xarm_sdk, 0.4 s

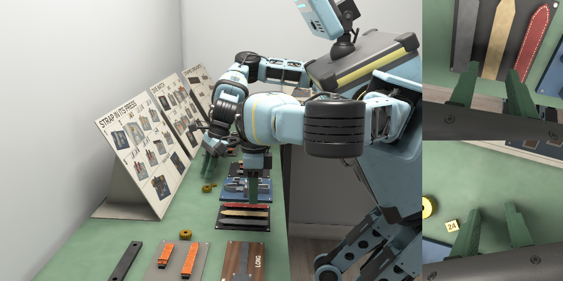R 519 9 24, 29 14 -95, 43 -90 0, 31. L 369 258 66, -1 0 -100, -4 -100 0, 35. Base. Camera 379 1186 500, 10 -95 -30, -100 -10 -2
right.set_servo_cartesian([518.7, 9.0, 23.8, -179.9, -19.0, 25.5])
right.set_gripper_position(236)
left.set_servo_cartesian([369.3, 258.0, 65.7, -179.8, 0.4, -2.2])
left.set_gripper_position(270)
base.move(0.0, 0.0, 0.0)

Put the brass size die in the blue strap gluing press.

right.set_servo_cartesian([489.4, 50.6, 50.7, -179.9, -12.8, 31.1])
left.set_servo_cartesian([369.1, 258.3, 65.8, -179.8, 0.4, -2.2])
base.move(0.0, 0.1, 0.0)
